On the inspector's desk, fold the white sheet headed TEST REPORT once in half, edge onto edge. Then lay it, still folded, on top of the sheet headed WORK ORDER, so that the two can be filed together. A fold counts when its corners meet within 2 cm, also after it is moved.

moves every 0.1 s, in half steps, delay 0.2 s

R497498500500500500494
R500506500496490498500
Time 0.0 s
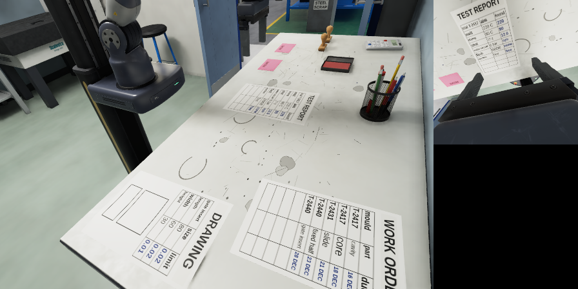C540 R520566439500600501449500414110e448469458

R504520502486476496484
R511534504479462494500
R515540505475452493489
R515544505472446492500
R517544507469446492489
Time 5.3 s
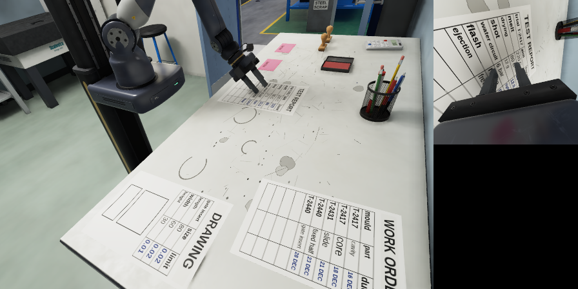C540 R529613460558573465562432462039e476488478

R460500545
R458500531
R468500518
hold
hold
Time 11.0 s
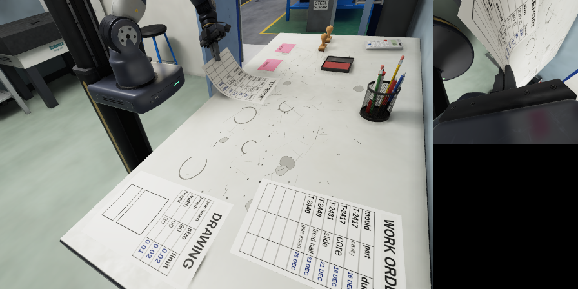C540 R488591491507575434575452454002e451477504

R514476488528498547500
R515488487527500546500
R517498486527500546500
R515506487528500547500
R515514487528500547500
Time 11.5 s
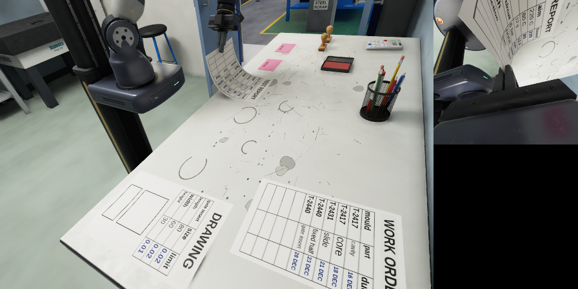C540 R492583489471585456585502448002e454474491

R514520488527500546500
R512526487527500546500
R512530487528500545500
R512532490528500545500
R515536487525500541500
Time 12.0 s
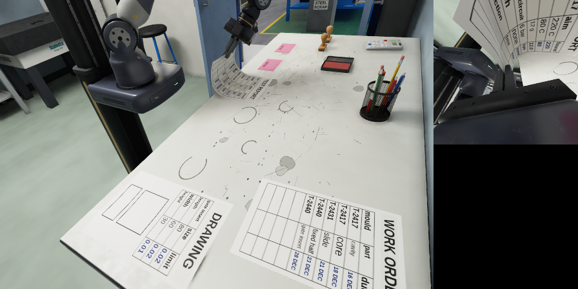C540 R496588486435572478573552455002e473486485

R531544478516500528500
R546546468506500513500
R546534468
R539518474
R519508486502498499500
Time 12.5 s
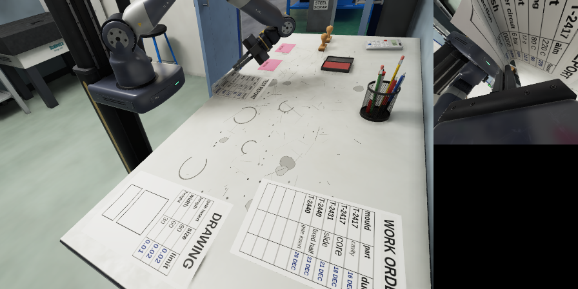C540 R505599481417555488555576465002e490509480

R503502495
R499498498500500500500
hold
R497498500
hold
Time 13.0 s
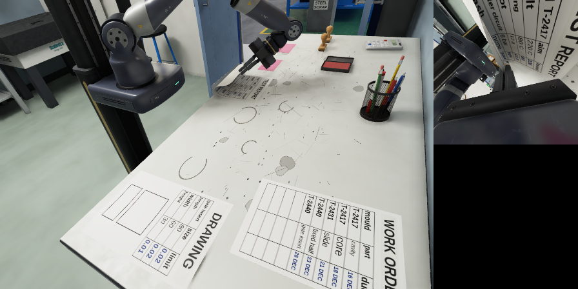C540 R510601478418555488556576466002e493515478

hold
R497498500
R496496501
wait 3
R516510497496498493500
R533520495493496485500
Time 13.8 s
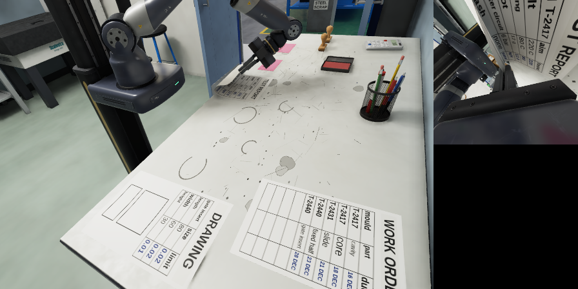C540 R509600478418555488556576466002e493514478

R542524493490494482500
R547524491489494481500
R546522486491496484500
R545518482494498487500
R543514479495498488500
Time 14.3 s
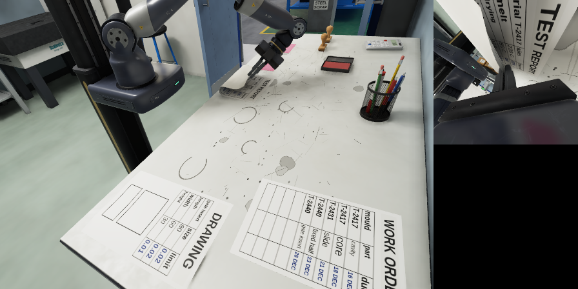C540 R520606476426565480567564463002e495519479

R541512477495500491500
R537510479496500493500
R528510481496500493510
R513506491495500488508
R502504499491500484518
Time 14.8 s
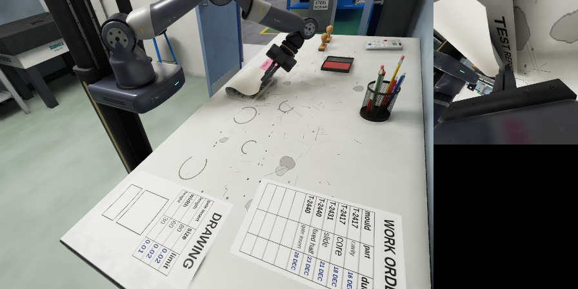C540 R531610471432569477572558460002e498528477

R496500501490498482500
R496500501490498479519
R505496496487500476500
R513494491486500475511
R518492490486500472500
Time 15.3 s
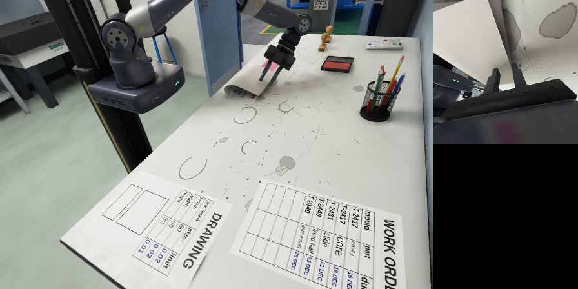C540 R533611470444577470580541456030e496521479

R516488491486500472512
R509484495489500478500
R500482497493500485512
R497478500494500487500
R496476501495500488500
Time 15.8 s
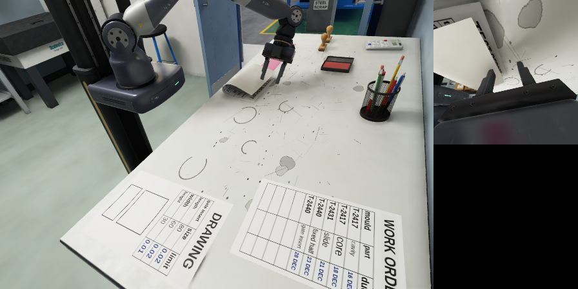C540 R537609468461583461586518452050e491512481

R493472504496498493500
R488466505
R482454507
R482448507
R488466505
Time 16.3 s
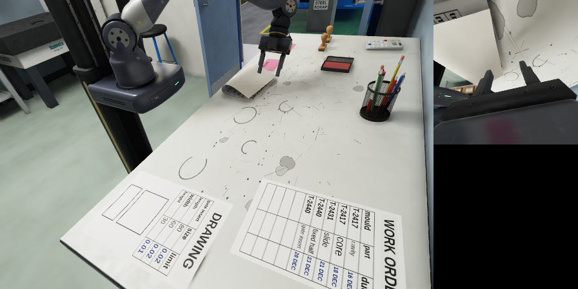C540 R535601469468584457588509453060e487503482

R493488501
hold
hold
hold
hold
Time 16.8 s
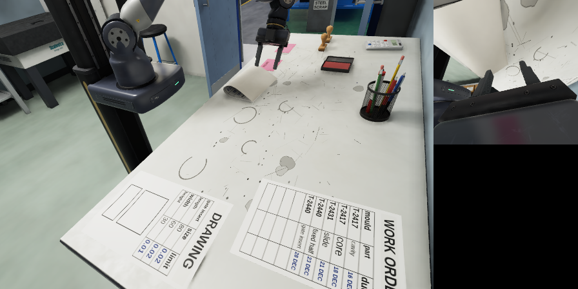C540 R533596470468584457588509453060e483498483

hold
hold
R485496510491502487497
R470496523482504470495
R458494534476504460500
R452494536473506454497
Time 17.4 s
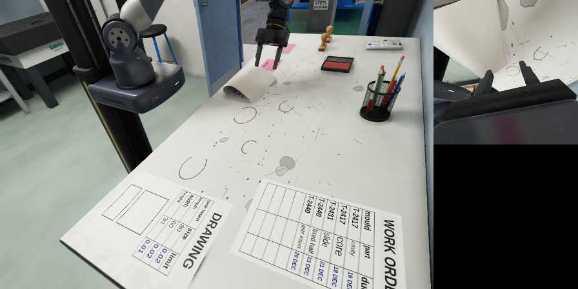C540 R532596471471584455587504452057e482497484

R451492538472506453500
R449490539471506451500
R449490539471506451500
R449490539471506451495
R454492532472508453500
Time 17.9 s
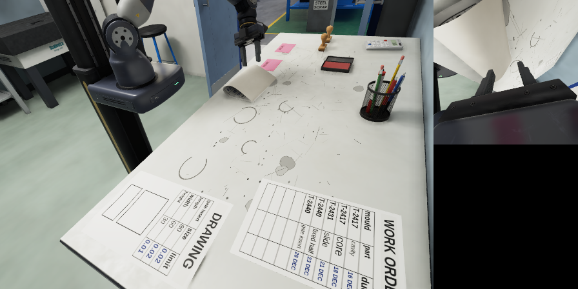C540 R521594480499577436579461452052e469486496

R458494528473508454500
R464506526479506463500
R469522522485504476500
R479542516494502490500
R488556508
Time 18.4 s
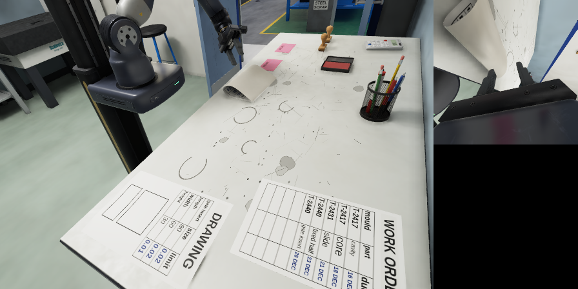C540 R508593490525549416547418467047e463491513

R494558500
R499552493
R504534483
R507518475
R508508469
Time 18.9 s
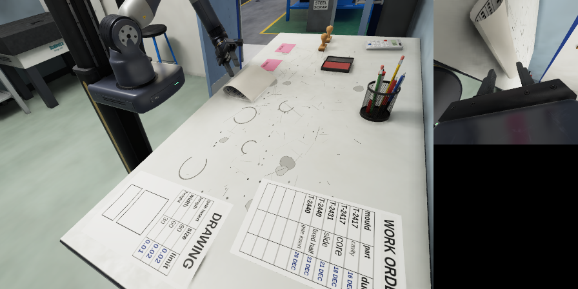C540 R505607492527545415543415469047e467502521

R508504469
R508502469
R508500472500500500492
R504500480
hold
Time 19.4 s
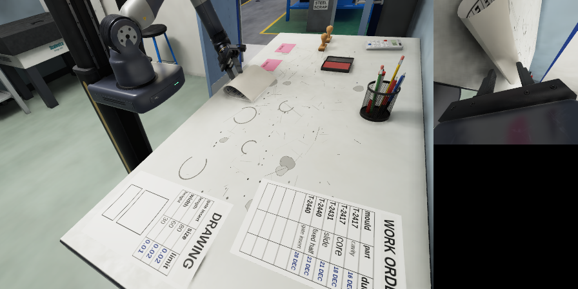C540 R507610485527545415543415469047e471504518

hold
R497500500500500500486
hold
R497502497500500500490
R497504497500500500490
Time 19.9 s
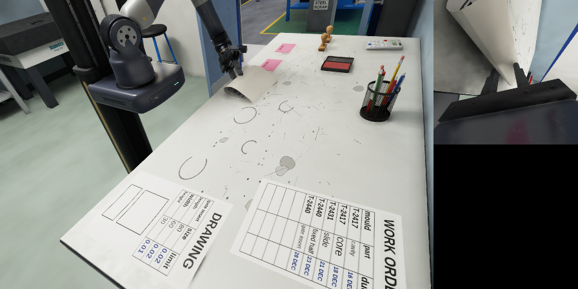C540 R508610482527545415543415469031e472504516

R496504498500500500490
R496502498500500500492
R495502497
R497500497500500500504
hold
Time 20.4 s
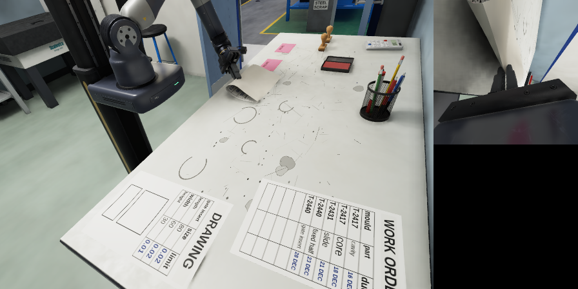C540 R508611482527545415543415469005e472504517

R499498498500500500497
R499500498
R499500498502500499505
hold
R499498498500500500500
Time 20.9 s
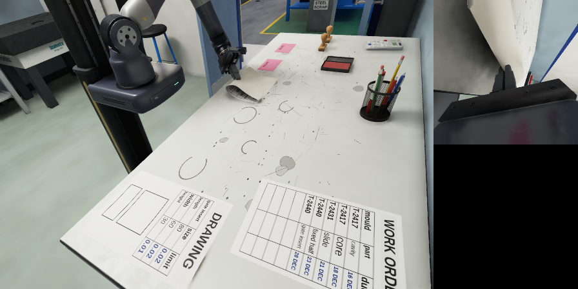C540 R507611482527545415543415469002e472504517

hold
hold
hold
hold
hold
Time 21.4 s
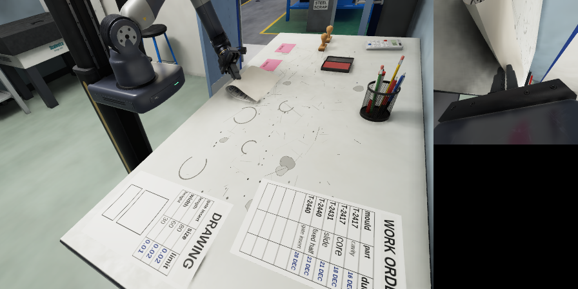C540 R507611482527545415543415469007e472504517

R500500497
hold
hold
hold
R506474495497500497500
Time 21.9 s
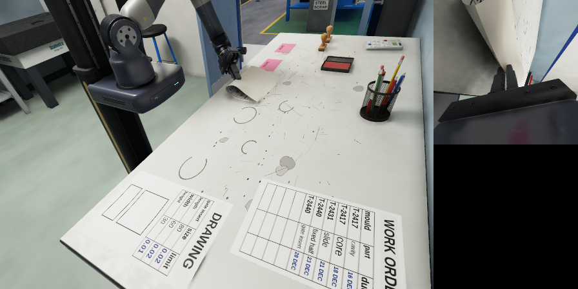C540 R508611482527545415543415469007e473504517

R513446491496500495500
R521420484496500493500
R526406475496500493500
R527408458495500494500
R524422436495500494500
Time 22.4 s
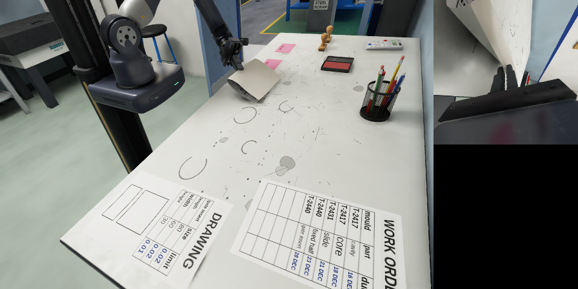C540 R510601480528542414540413471007e470498513

R522444415495498494500
R517468401496498495500
R513484393497498497500
R509494394
R508498393499496498500
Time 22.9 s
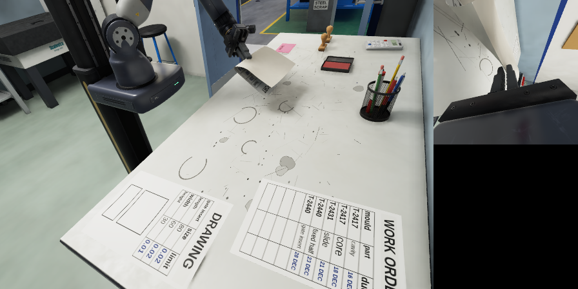C540 R517583458531537412536410474007e467485497

R509500394
R509500394
R508500393502498499500
R508500393
R509500394499496498500
